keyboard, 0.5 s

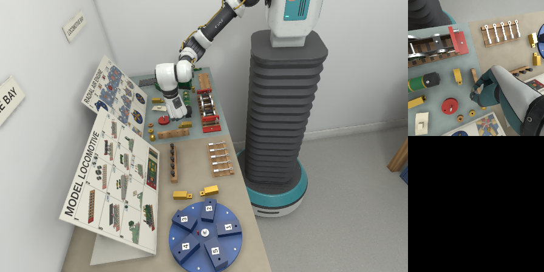R -175 602 801, -41 79 46, 57 62 -54, 0, tips 15 37 124, 16 59 125, 7 45 64, -10 41 57, -22 42 51. Base. Camera 1553, -5 67 74, 100 8 0

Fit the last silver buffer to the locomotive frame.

> d22 s1 k2 e18 j7
